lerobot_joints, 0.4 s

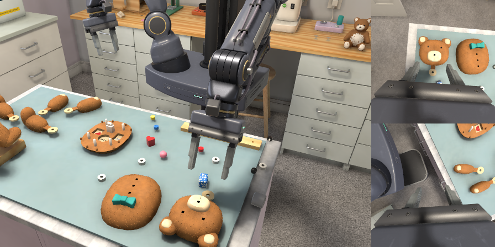R joints 53 -11 36 124 4 60 -95, 304 -254 184, 7 26 -96, 97 -24 0, 58. L joints 6 36 -6 75 -20 40 5, 644 346 143, 44 5 -90, 13 -99 0, 67. Torso joints 523. Base. Camera 1127 583 625, -71 -43 -56, -52 85 0
{"right_j1.pos": 52.8, "right_j2.pos": -11.3, "right_j3.pos": 36.4, "right_j4.pos": 123.7, "right_j5.pos": 3.7, "right_j6.pos": 60.4, "right_j7.pos": -94.8, "right_grip.pos": 53, "left_j1.pos": 6.3, "left_j2.pos": 36.5, "left_j3.pos": -5.8, "left_j4.pos": 74.9, "left_j5.pos": -19.8, "left_j6.pos": 39.8, "left_j7.pos": 4.5, "left_grip.pos": 61, "t1.pos": 522.9, "forward.pos": 0.0, "left.pos": 0.0, "turn_left.pos": 0.0}

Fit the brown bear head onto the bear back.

{"right_j1.pos": 52.9, "right_j2.pos": -11.5, "right_j3.pos": 36.7, "right_j4.pos": 123.8, "right_j5.pos": 3.4, "right_j6.pos": 60.5, "right_j7.pos": -94.6, "right_grip.pos": 53, "left_j1.pos": 6.6, "left_j2.pos": 43.5, "left_j3.pos": -7.0, "left_j4.pos": 71.1, "left_j5.pos": -20.4, "left_j6.pos": 32.5, "left_j7.pos": 6.6, "left_grip.pos": 61, "t1.pos": 523.0, "forward.pos": 0.0, "left.pos": -0.1, "turn_left.pos": 0.0}
